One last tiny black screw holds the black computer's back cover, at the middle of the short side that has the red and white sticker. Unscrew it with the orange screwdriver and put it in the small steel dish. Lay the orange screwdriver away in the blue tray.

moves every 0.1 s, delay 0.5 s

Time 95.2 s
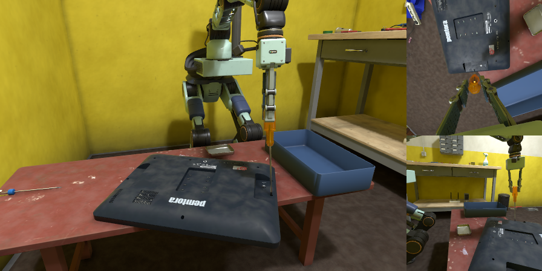C521 R544546413502599485499515599031e527461509

R502503499500468505500
hold
hold
R500503501500500500500
hold
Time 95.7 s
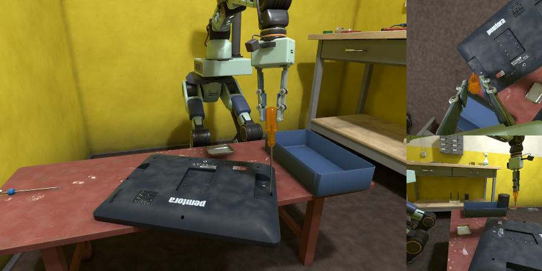C521 R545546411502599485412509547032e527466507

R500503500
R500503500501501500500
hold
hold
R499500500
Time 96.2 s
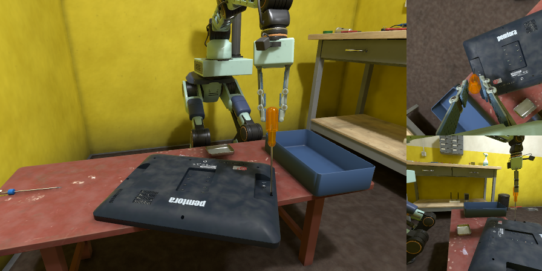C521 R546546411502599484405507530031e527467507

R499497499501505499500
R497494500501525496500
R496494502501547493500
R495495504501556492500
R496499506501556491500
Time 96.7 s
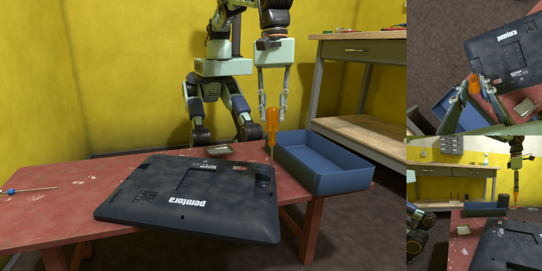C521 R546546410502599485405507530031e527468507

R497500507501557491500
R497500507502558491500
R500500507502557491500
R501500507502557491500
R501500507502557492500
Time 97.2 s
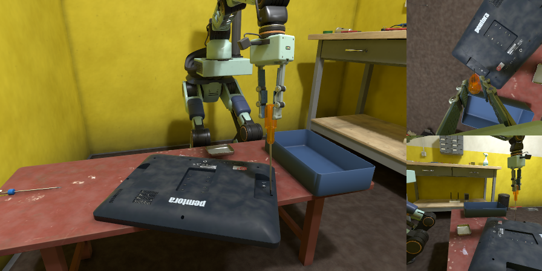C521 R544544412502599485447514584031e526465508

R502501506502558492500
R504500504501558491500
R504499503501556491500
R504500503501558491500
R504499501501557492500
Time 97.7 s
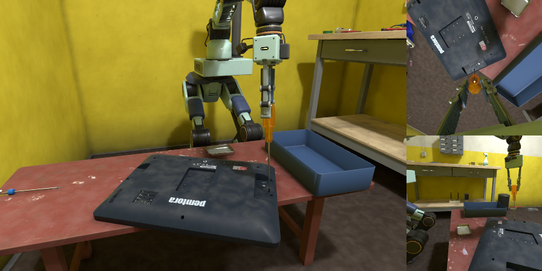C521 R543544415503599485553511584031e527456510

R504499499501558491500
R505499498501557491500
R504499497501558491500
R504499495501558491500
R502500495501558491500
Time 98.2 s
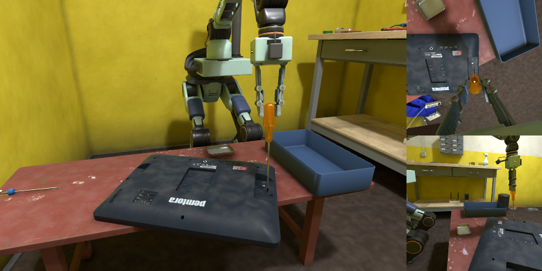C521 R545544417502599485599496490031e532453512

R501500495501557491500
R499499494501557491500
R498499494501558491500
R498499495501558491500
R497499496501554492500
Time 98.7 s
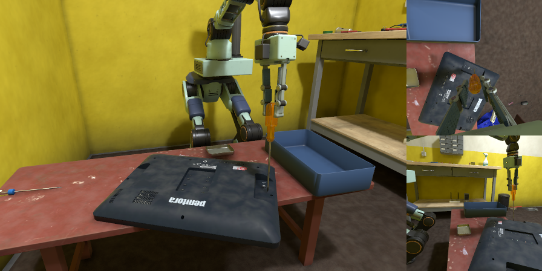C521 R547544416502599485534485407031e538456512

R498499498500532496500
R499500500500512499500
hold
R499500500
hold
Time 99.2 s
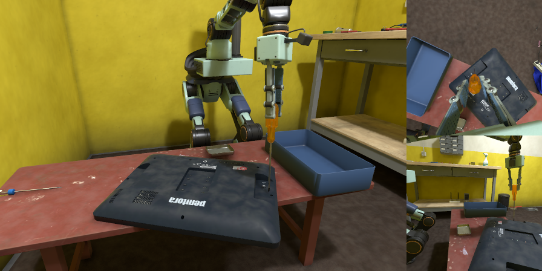C521 R547544413502599485432491427031e540461510

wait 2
R500500500500501499500
hold
R500499499500500500500
R504500495500498501500
R507502492500496501500
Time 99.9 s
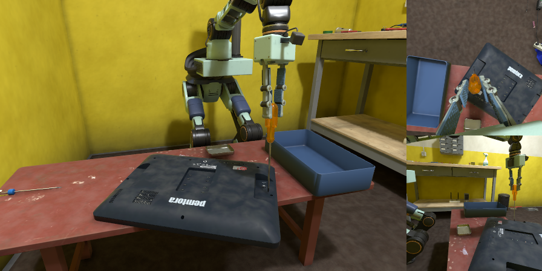C521 R546543412502599485419492442031e540462510

R505504494500495501500
R503503497500494500500
R501501499500496500500
hold
hold
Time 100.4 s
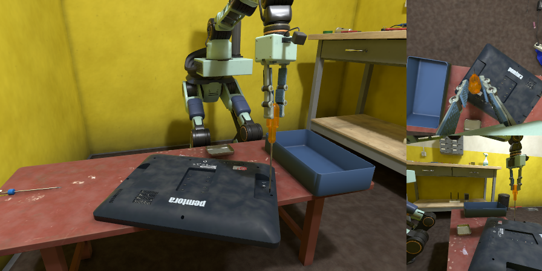C521 R547544411502599485420493441031e539465509

R500501500
R500502500
R500502500500499500500
R500502500500497500500
R501502501499490501500
R501503503499480503500
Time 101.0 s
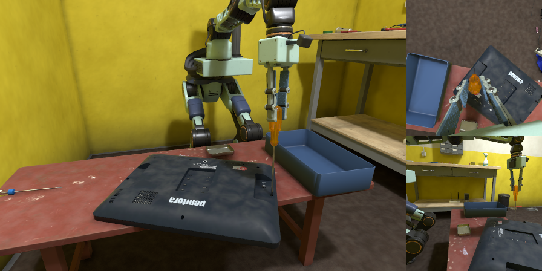C521 R548545410502599485424492436031e538472508

R502503504499465506500
R502503505500453508500
R502503505500447509500
R501503506500445509500
R499503507500445508500
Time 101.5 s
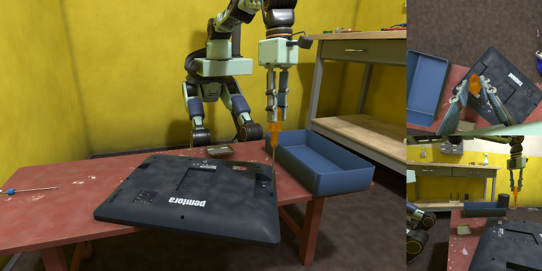C521 R548545410502599485429491430031e538470508

R498503507500444508500
R497503506500445509500
R496503505500445509500
R495503504501446509500
R494503503500446509500
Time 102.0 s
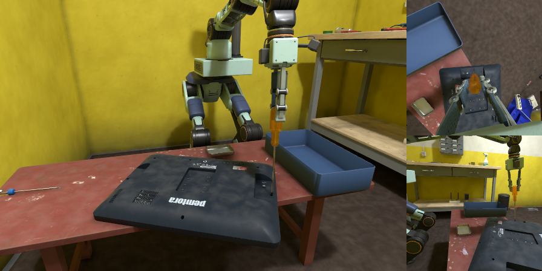C521 R549546412502599484508484402031e540463510

R493503502500445510500
R493502501500445510500
R493502499500446509500
R493502498499445509500
R495502497499446509500
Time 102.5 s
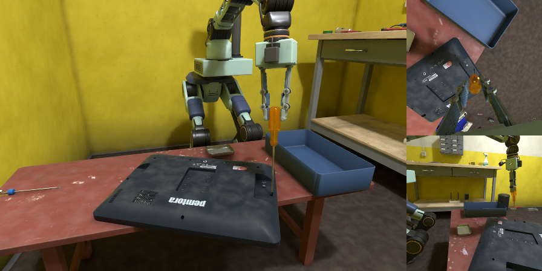C521 R548546415503599484591491459032e536457511

R496501496499445509500
R497501496499445509500
R498501496499445509500
R500501495499445509500
R501501495500446508500
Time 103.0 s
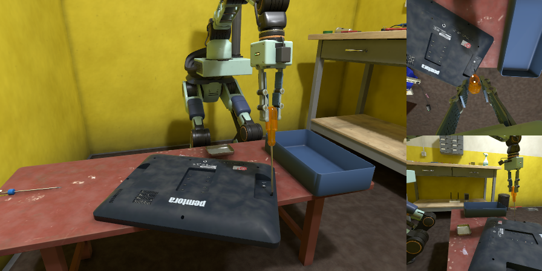C521 R545546415503599485581506558031e531457510

R502502496500445508500
R503502497499445508500
R503502498499445508500
R503502499500449508500
R501502500500468505500
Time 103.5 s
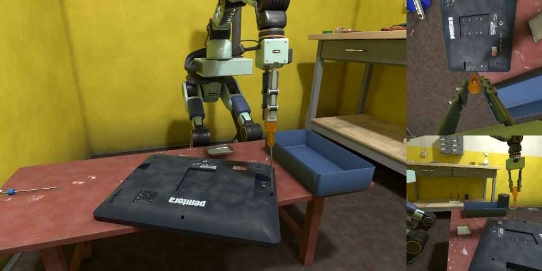C521 R544546413502599484489516598031e528461509

R499503500500490502500
hold
hold
R500499500
R500497499501505500500
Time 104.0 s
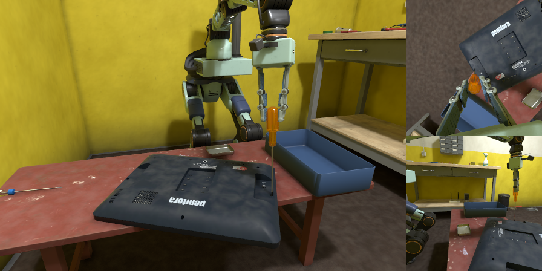C521 R546546411503599485408509539032e527467507

R499494500501525497500
R497494502501546493500
R496496504501556491500
R496499505501557491500
R497500506502557491500
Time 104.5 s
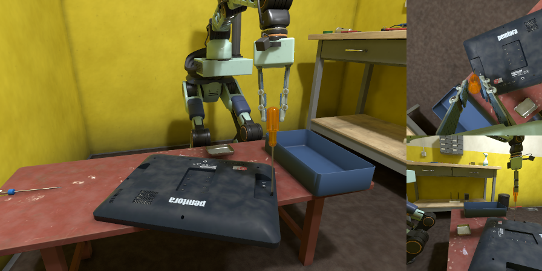C521 R546546411503599485405507530031e527467507

R498499507502558491500
R499501507502558491500
R500500507501558492500
R500500506502557492500
R502500505502558491500
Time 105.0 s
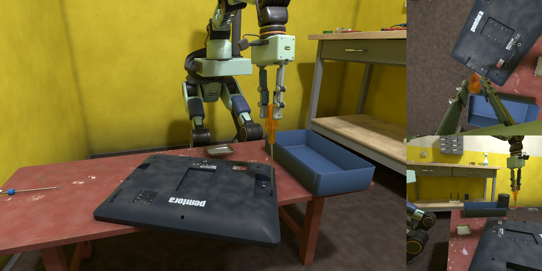C521 R545544412502599485457515589031e527462508

R503500504501558491500
R503499504501557492500
R503500503501558491500
R503500501501557491500
R504499499501557491500
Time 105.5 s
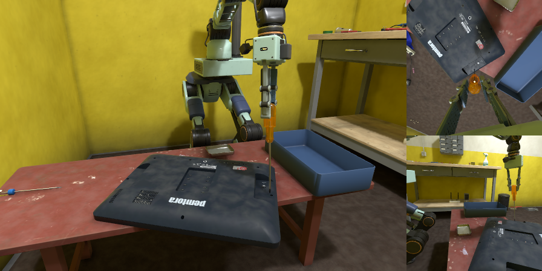C521 R544544416502599485562510578031e530455511

R504499498501557491500
R503499496501559491500
R502499496501558491500
R502500496501557491500
R501499495501557491500
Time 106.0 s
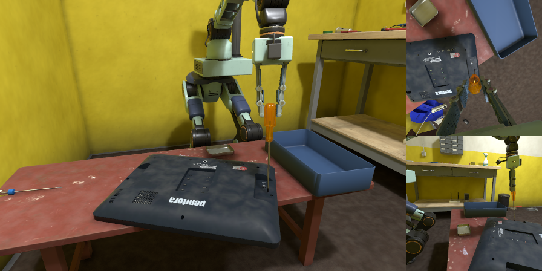C521 R546544417502599485598495479031e535453512

R500499495501558491500
R498499495501558491500
R497499496501558491500
R497500496501554492500
R499499498501533495500
